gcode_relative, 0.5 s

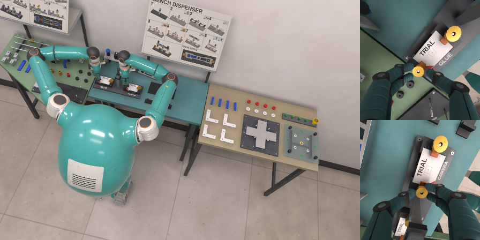R 470 4 861, -6 -3 -100, -92 -38 6, 20, tips 0 -18 145, 12 19 146, -12 21 146. L 462 186 862, 5 2 -100, -80 -60 -5, 25, tips 0 22 145, 12 -20 146, -12 -21 147. Base. Camera -600 -367 2462, 49 -1 -87, 21 -97 13

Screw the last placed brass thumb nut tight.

T1 G91 G1 X-0.2 Y0.5 Z0.1 A0.0 B0.1 C24.2 S0.4
T1 M100 (thumb) 0.0 13.8 -5.2
T1 M100 (index) 0.0 -10.4 -2.9
T1 M100 (middle) 0.0 -10.2 -3.6
T2 G91 G1 X1.5 Y0.7 Z-3.1 A1.1 B-0.8 C1.2 S2.9
T2 M100 (thumb) 0.0 -3.3 1.1
T2 M100 (index) 0.0 4.0 0.1
T2 M100 (middle) 0.0 4.5 0.3
